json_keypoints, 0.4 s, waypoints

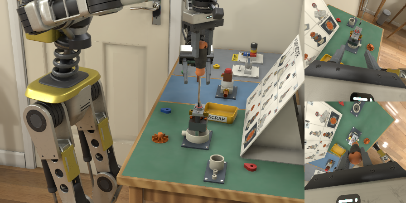R 500 -66 301, -1 1 -100, -51 -86 -1, 32. L 443 65 156, 34 -71 -61, -90 -43 1, 60. Base. Camera 944 -1324 753, -39 82 -42, 90 43 1
{"right": {"points": [500.4, -67.2, 420.5, 512.9, -43.2, 300.7, 486.2, -88.0, 300.4]}, "left": {"points": [403.1, 150.9, 229.4, 407.3, 47.9, 156.1, 479.6, 82.4, 155.5]}, "base": [0.0, 0.0, 0.000]}

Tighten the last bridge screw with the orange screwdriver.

{"right": {"points": [500.3, -64.1, 420.6, 492.1, -43.9, 300.7, 507.2, -83.5, 300.5]}, "left": {"points": [402.7, 150.8, 229.1, 406.9, 47.7, 155.8, 479.2, 82.2, 155.2]}, "base": [-0.2, 0.0, 0.000]}
